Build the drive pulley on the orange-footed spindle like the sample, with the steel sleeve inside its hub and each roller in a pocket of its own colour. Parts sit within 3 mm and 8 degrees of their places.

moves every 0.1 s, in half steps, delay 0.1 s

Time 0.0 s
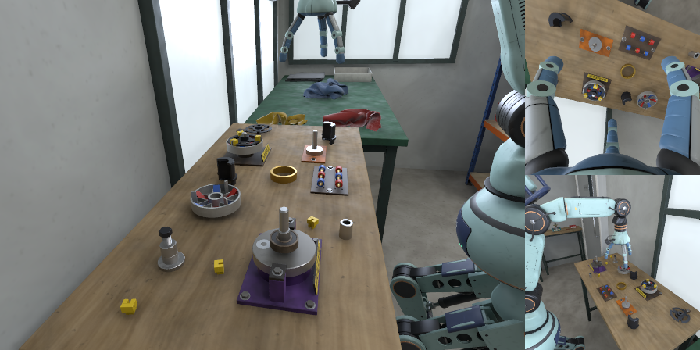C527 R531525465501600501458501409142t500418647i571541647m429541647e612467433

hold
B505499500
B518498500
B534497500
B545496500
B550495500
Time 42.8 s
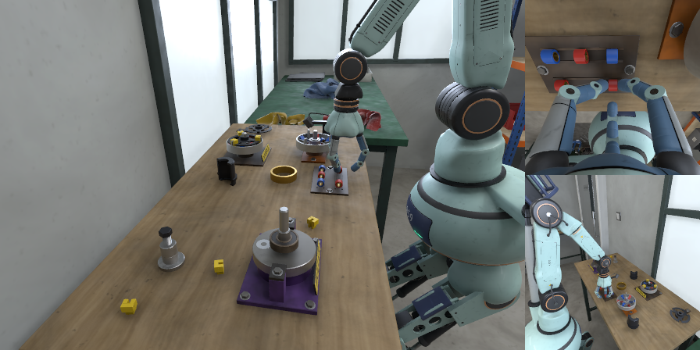C527 R548593446500600500566500575029t500484647i515509647m470517647e603463439

Ri498498500
Rt500501500i497497500
Rt500502500i497497499
Ri497497498
Rt500503499
Ri498498498
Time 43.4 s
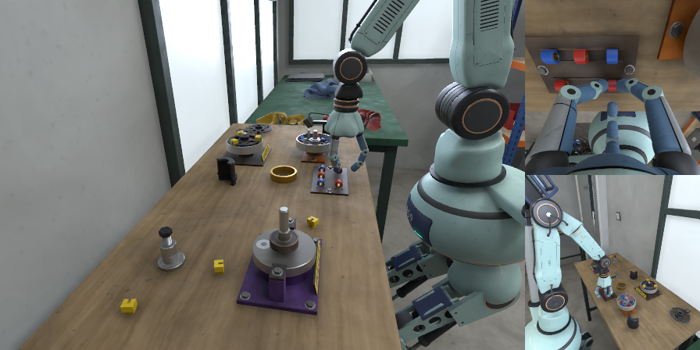C527 R548592446500600500566500575028t500484647i513508647m470517647e603463439

R500500500t500503498
R500488500i499498498
R500472503
R499450514500506500500
R494432531500516500500
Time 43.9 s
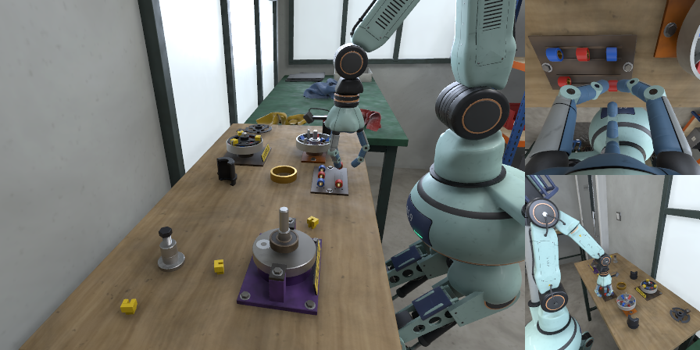C527 R548588447500600500567500574027t500485646i514508646m470517647e606462439

R487438560500532497500
R482456587500548497500
R480478600501554498500
R481492598503552500500
R488500573503538500500
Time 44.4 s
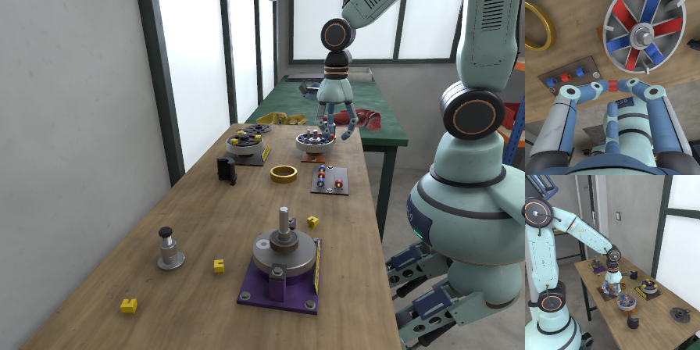C527 R544576467500600500590500545028t500485646i514508646m470517647e609462437

R494502545501524498500
R497502520
R498500506502504501500
hold
hold
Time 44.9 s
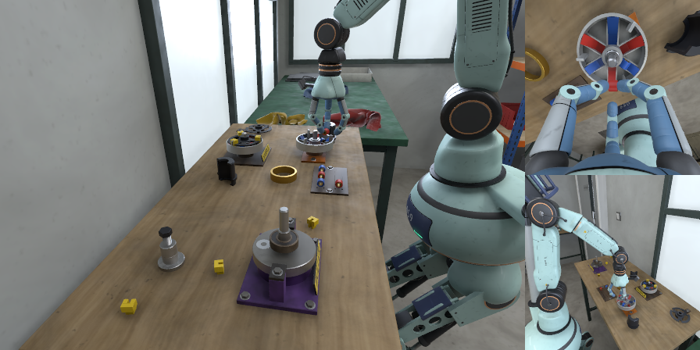C527 R543576476500600500596500530028t500485646i514508646m470517647e603463439

R498506499502502501500
R498510499503506502500
R498518499
R500524500
R500526500
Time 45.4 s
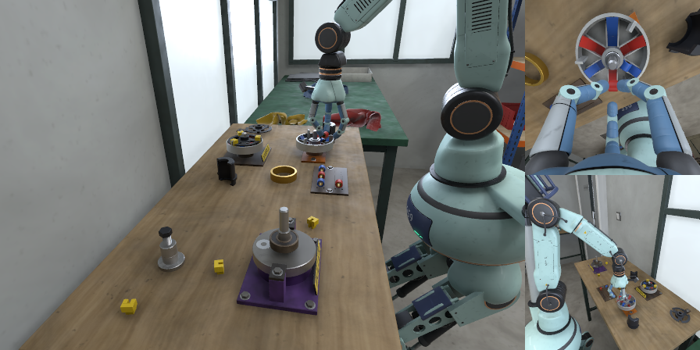C527 R542579475499600502596500527028t500485646i514508646m470517647e603463439

R500526500
R500520500
R500512500
R500504500
hold
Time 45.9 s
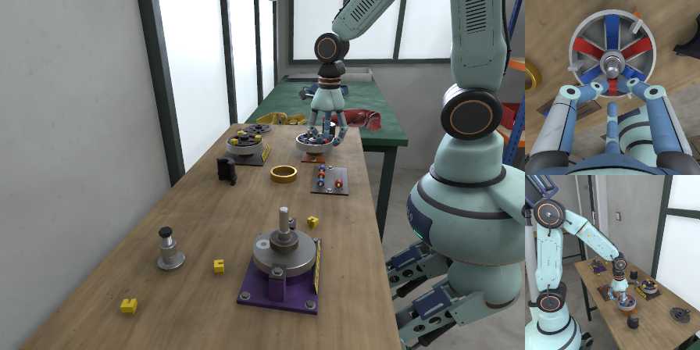C527 R542584475499600502596500527028t500485646i514508646m470517647e599463441

hold
Rt500496499i503502500
hold
Rt500496499
Rt500495500i503502500
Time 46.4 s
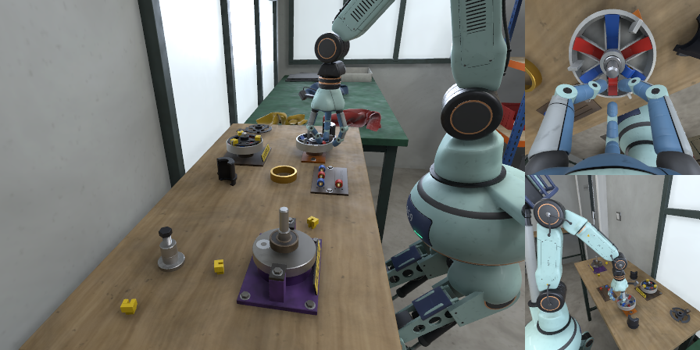C527 R542584475499600502596500527031t500482645i516510646m470517647e599463441

Rt500497501i502501500
hold
Rt500500501i500500501
Ri500500501
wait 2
R500488500
R500474500
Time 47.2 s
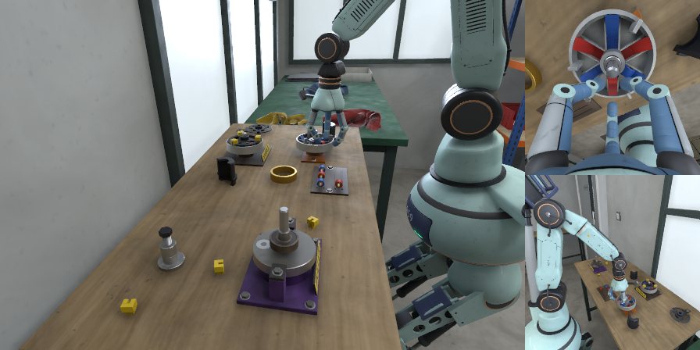C527 R542584475499600502596500527035t500479646i518511647m470517647e599463441

R501468498
R501470496500498500500
R500480477500492500500
R502494454500484500500
R503500422498474499500
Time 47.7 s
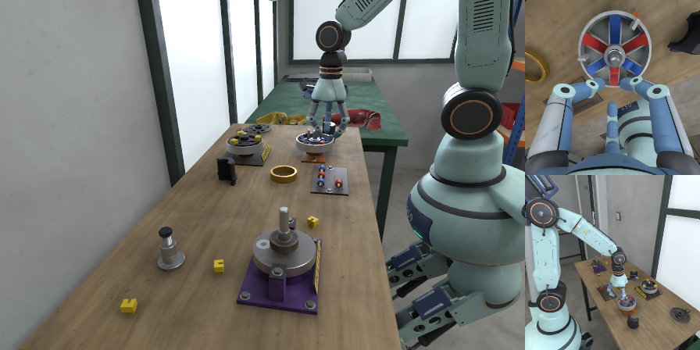C527 R542577473499600502596500530035t500479646i518511647m470517647e604462438

R503502392498464499500
R504504375498458499500
R506510369497458498500
R506524379496460499500
R505538396496464499500
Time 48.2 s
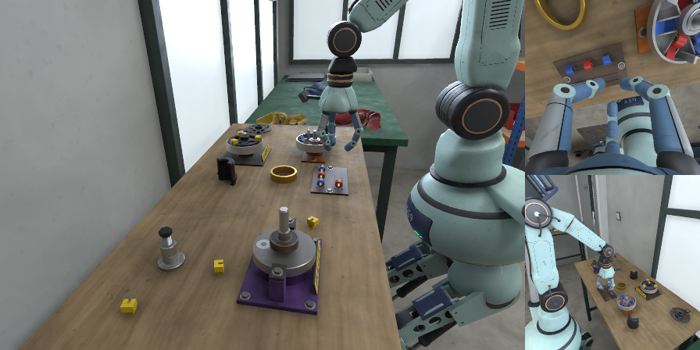C527 R543578445500600502581499559035t500479646i518511647m470517647e612461439

R504538425498474499500
R503528452498486499500
R501514478497494500500
R500506493497498500500
hold
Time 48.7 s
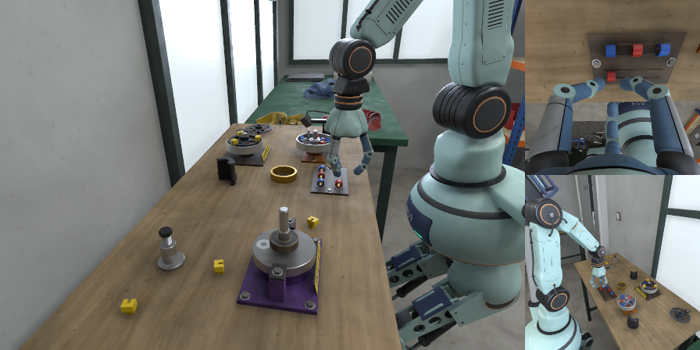C527 R544586427500600501567499574035t500479646i518511647m470517647e605462440

hold
R499504502
R497512500500498500500
R498522499
R498528499
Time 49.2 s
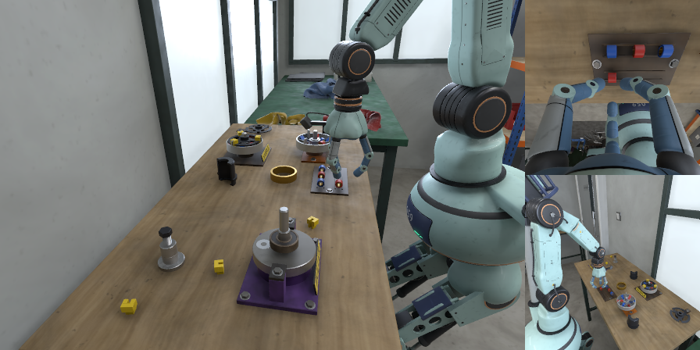C527 R544587427500600500566500575035t500479646i518511647m470517647e603462440

R500526500
R500516500
R502508501
hold
hold
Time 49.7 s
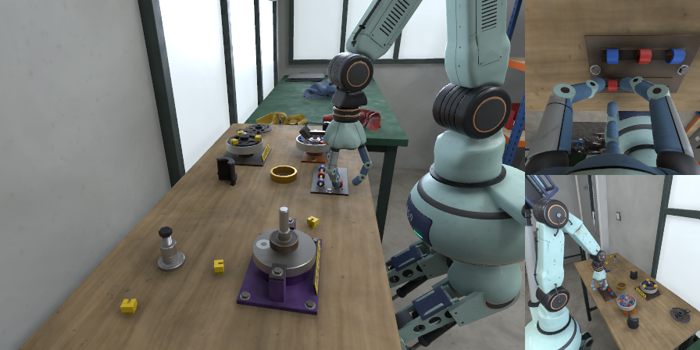C527 R544593427500600500566500575035t500479646i518511647m470517647e599463439

hold
Rt500505500i497498500
hold
Rt500505500i497498500
Ri497498500
hold
